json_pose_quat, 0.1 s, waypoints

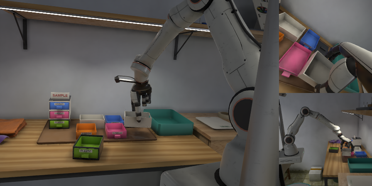R 731 9 120, -4 -11 -99, 95 -32 0, 98, tips 21 7 177, 33 127 178, 9 126 178, -15 61 80, -31 59 72. Base. Camera -259 461 421, 90 -41 -17, -41 -91 7
{"arm": {"position": [0.731, 0.009, 0.120], "rotation": [0.035, 0.810, 0.583, -0.049], "gripper": 0.098, "thumb": [0.021, 0.007, 0.177], "index": [0.033, 0.127, 0.178], "middle": [0.009, 0.126, 0.178], "ring": [-0.015, 0.061, 0.080], "little": [-0.031, 0.059, 0.072]}, "base": [0.000, 0.000, 0.000]}

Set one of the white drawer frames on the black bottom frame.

{"arm": {"position": [0.724, 0.025, 0.124], "rotation": [0.035, 0.834, 0.548, -0.055], "gripper": 0.084, "thumb": [0.023, 0.038, 0.175], "index": [0.033, 0.113, 0.178], "middle": [0.008, 0.109, 0.176], "ring": [-0.015, 0.062, 0.079]}}
